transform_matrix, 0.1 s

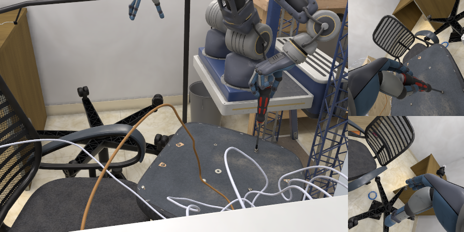R 521 7 952, 0 0 -100, 100 0 0, 81, tips 13 -10 103, 18 89 104, 3 90 105, -11 90 102. L 262 426 852, 4 0 -100, -98 17 -4, 21, tips 14 -20 104, 21 -52 105, 7 -55 105, -8 -36 47. Camera 650 1224 1289, -16 -84 -51, -98 18 1
right matrix: 0.000 1.000 -0.002 0.521 1.000 0.000 0.000 0.007 0.000 -0.002 -1.000 0.952; gripper: 0.081; thumb: 0.013 -0.010 0.103; index: 0.018 0.089 0.104; middle: 0.003 0.090 0.105; ring: -0.011 0.090 0.102
left matrix: -0.169 -0.985 0.043 0.262 -0.986 0.169 0.003 0.426 -0.010 -0.042 -0.999 0.852; gripper: 0.021; thumb: 0.014 -0.020 0.104; index: 0.021 -0.052 0.105; middle: 0.007 -0.055 0.105; ring: -0.008 -0.036 0.047

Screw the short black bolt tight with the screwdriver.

right matrix: -0.001 1.000 0.000 0.521 1.000 0.001 0.000 0.007 0.000 0.000 -1.000 0.952
left matrix: -0.639 -0.768 0.034 0.260 -0.769 0.638 -0.027 0.425 -0.001 -0.044 -0.999 0.851; gripper: 0.005; thumb: 0.013 -0.042 0.097; index: 0.020 -0.050 0.104; middle: 0.005 -0.038 0.097
